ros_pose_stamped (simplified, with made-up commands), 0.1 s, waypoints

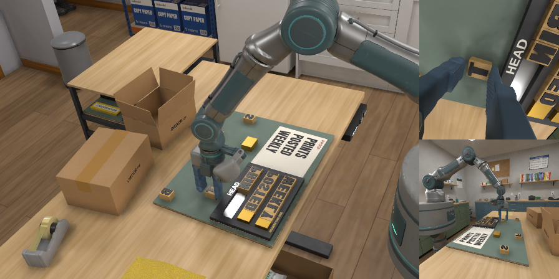R 641 -57 35, 0 0 -100, -95 30 0, 40. Base. Camera 362 856 982, 23 -75 -62, -97 -21 -10
pose: {position: {x: 0.6408, y: -0.0572, z: 0.0354}, orientation: {x: -0.591, y: 0.807, z: -0.002, w: 0.001}}
gripper: {position: 0.0397}
base: {forward: 0.0000, left: 0.0000, turn_left: 0.000}

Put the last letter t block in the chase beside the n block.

pose: {position: {x: 0.6409, y: -0.0573, z: 0.0292}, orientation: {x: -0.585, y: 0.811, z: -0.002, w: 0.003}}
base: {forward: 0.0001, left: -0.0001, turn_left: 0.000}
